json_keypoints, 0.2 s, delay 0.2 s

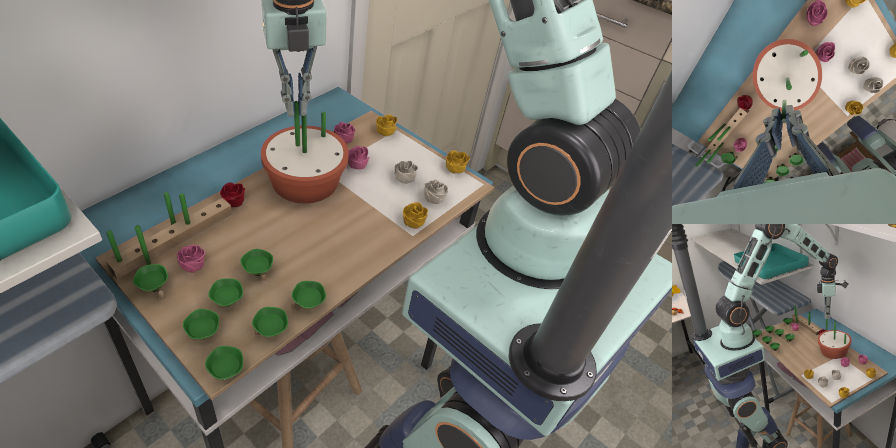R 520 -9 1010, 0 -1 -100, -52 -85 1, 8. Base. Camera -146 531 1586, 50 -49 -72, -67 -74 3
{"arm": {"points": [520.6, -8.8, 1130.2, 527.5, 2.6, 1010.1, 512.8, -21.5, 1010.3]}, "base": [0.0, 0.0, 0.000]}

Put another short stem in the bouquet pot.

{"arm": {"points": [498.6, -82.8, 1130.5, 502.0, -74.4, 1010.4, 493.9, -93.0, 1010.6]}, "base": [0.0, -0.1, 0.000]}
